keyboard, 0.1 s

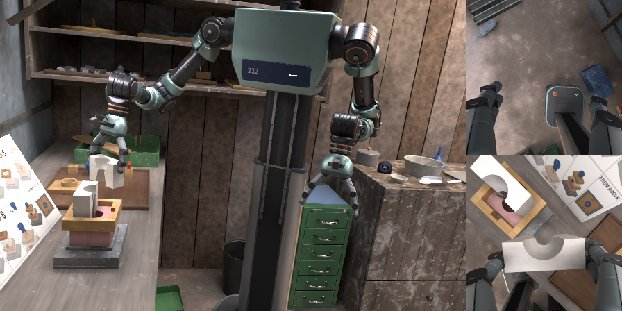R -346 365 1123, -13 98 -18, -82 -1 57, 104, tips 0 -61 146, 12 60 147, -12 60 147. L 312 400 1031, -11 95 -28, -92 0 39, 126, tips 0 75 145, 12 -74 147, -12 -74 147. Base. Camera 1377, 3 26 96, 100 -10 0

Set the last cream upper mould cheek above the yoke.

R> d8 r2 s15 e4 x15
